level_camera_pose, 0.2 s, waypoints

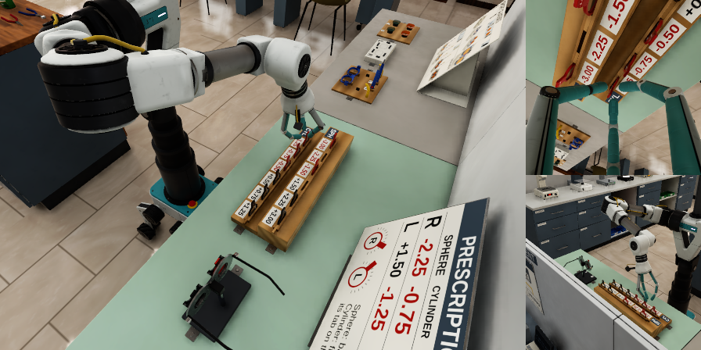R 139 580 636, 26 92 28, -84 8 53, 21, tips 0 -17 200, 14 8 199, -15 9 200. Base. Camera 1542, 2 78 63, 100 -3 0
R535645409526592528416508553021t500500500i500500500m500500500 B500500500

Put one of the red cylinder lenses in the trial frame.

R539651418518594529415500553021t500499500
